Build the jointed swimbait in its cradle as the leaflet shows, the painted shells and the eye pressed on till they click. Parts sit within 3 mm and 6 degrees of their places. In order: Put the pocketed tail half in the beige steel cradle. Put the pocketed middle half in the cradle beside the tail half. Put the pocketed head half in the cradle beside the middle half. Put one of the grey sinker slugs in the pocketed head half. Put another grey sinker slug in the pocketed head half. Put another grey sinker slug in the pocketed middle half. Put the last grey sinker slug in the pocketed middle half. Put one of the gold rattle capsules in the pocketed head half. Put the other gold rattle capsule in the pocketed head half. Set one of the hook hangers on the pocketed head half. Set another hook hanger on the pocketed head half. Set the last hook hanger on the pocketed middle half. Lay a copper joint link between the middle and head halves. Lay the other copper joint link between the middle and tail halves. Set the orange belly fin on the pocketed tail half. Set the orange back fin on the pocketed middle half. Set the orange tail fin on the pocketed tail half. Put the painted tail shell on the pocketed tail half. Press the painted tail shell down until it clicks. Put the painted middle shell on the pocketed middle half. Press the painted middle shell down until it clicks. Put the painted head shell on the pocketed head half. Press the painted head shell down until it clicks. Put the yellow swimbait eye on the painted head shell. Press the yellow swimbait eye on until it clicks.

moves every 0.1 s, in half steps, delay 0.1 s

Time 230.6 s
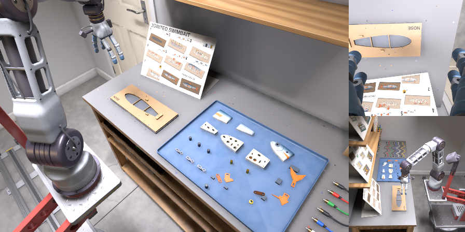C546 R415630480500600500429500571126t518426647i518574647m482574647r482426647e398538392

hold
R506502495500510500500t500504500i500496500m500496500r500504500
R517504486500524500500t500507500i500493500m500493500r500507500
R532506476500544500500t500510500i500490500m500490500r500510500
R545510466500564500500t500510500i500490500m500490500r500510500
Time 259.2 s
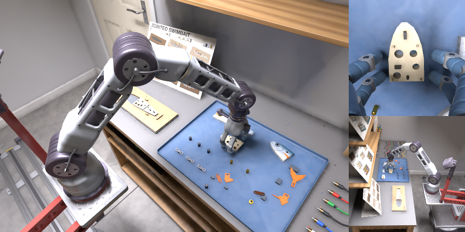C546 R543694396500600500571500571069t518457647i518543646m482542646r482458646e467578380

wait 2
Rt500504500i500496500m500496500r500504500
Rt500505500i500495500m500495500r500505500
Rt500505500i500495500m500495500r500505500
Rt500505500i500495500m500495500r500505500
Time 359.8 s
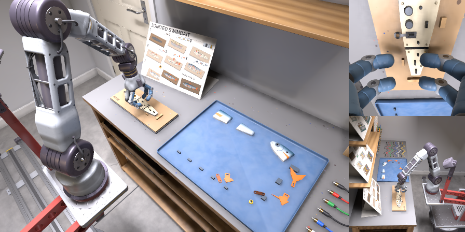C546 R446681451514598485571501571029t518478631i518523631m482523630r482477631e410555398

R585500418492492500500i500496500m500496500r500504500
R588502416492492500500t500502500
R587502414492492500500t500503500
R587502414492492500500t500500499
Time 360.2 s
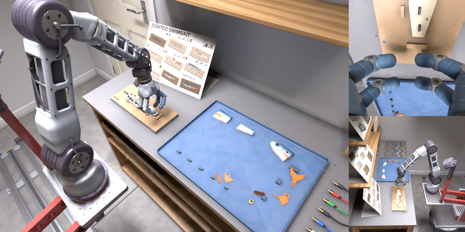C546 R464680434514597481566505575022t518480631i518518631m482518630r482482630e415553392

R588502416490492498500t500502498i500495498m500496498r500505498
R590502414492492497500t500502500i500499500m500499500r500501500
R590502414492490497500t500502500i500498499m500498499r500502499
R588502416490490498500t500503500i500498499m500497499r500503499
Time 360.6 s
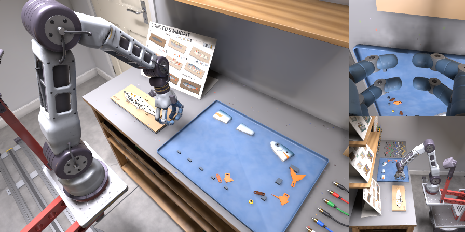C546 R483681416515596477562509578016t518482630i518514630m482515629r482485630e422554387

R588502416490492498500t500501501i500502501m500501501r500498501
R590502414492492497500r500498501
R590502414492492497500
R588502416492492497500i500501500
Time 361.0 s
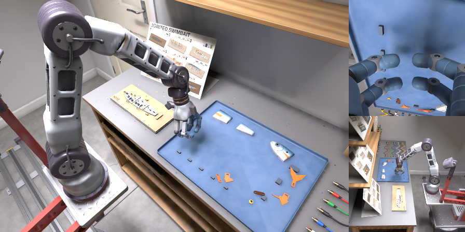C546 R502681397517595472557513581015t518484631i518515630m482515630r482485630e431556383

R588502416492492497500
R588502416492492497500
R590502414492492497500
R590502414492492497500
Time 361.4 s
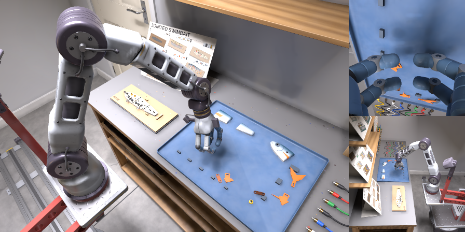C546 R521681378520593468552517584016t518484631i518516630m482516631r482484630e441560378

R588504416492492497500
R588502416492492497500
R589502417492492497500
R588502418493492495500
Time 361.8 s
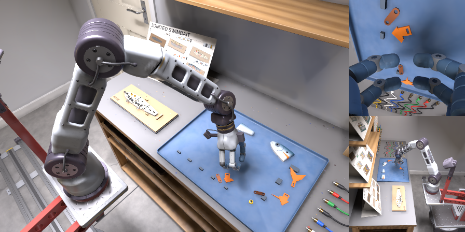C546 R540682360523591465548521585016t518484631i518516630m482516631r482484630e452565372

R582508421493492495500
R568522435494494497500
R550538454494496497500
R529540476
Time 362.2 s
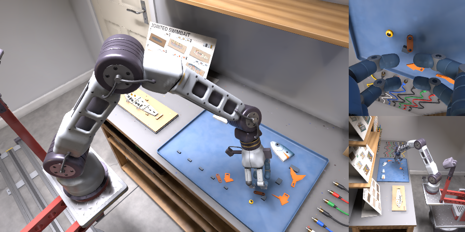C546 R557684343526589462543524587016t518484631i518516630m482516631r482484630e463573366

R512536492
R503522500
hold
hold
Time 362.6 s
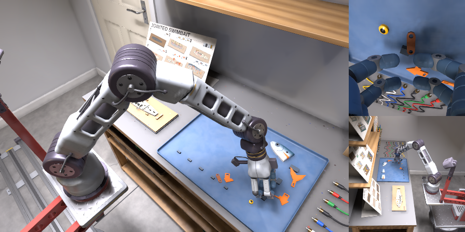C546 R560691340527588461543525587016t518484631i518516630m482516631r482484630e469578365

R500500500
R500502500
R497514500501500499500
R496528501
R496530501501500499500
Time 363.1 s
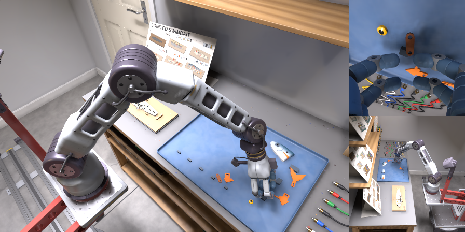C546 R560692340528588461543524587016t518484631i518516630m482516631r482484630e469578365

R499524501
R500512500
hold
R500502500
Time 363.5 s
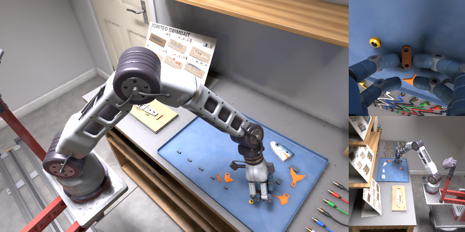C546 R560697340528588462543524587016t518484631i518516630m482516631r482484630e471580364

Ri500501501
Rt500503499i500499501m500498500r500501500
Rt500506499i500496501m500495500r500505500
Rt500505500
Rt500504500i500496500m500495500r500505500
Rt500503500i500495500m500495500r500505500
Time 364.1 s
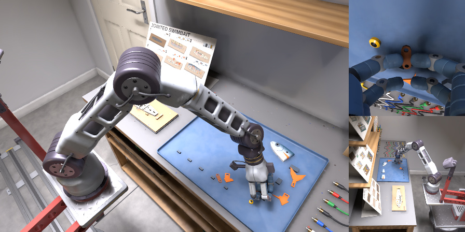C546 R560697340528588462543523587008t518489631i518512630m482512631r482488630e471580364

Rt500498500i500501500m500495500r500505500
Rm500495500r500505500
Ri500501500m500496500r500505500
Rt500503499i500496499m500498498r500502498
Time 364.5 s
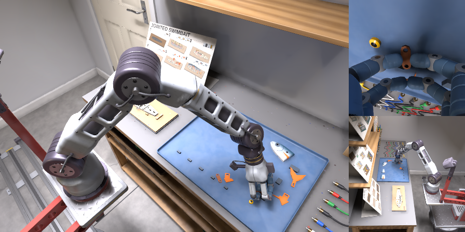C546 R560697340528588462543524587009t518487631i518512630m482507631r482493631e471580364

Rt500506498i500493497m500495496r500504496
Ri500493497r500505496
Ri500494498r500503498
Ri500493497r500504498
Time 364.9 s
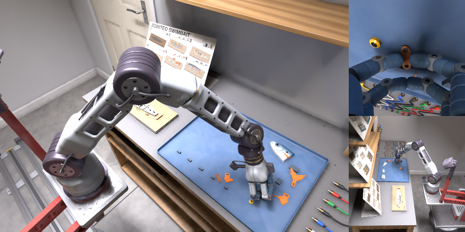C546 R560697340528588462543524587007t518488631i518511630m482506630r482494629e471580364

hold
hold
R500482500
R497460503
R484436518501502501500t500504498i500495498m500497499r500502499
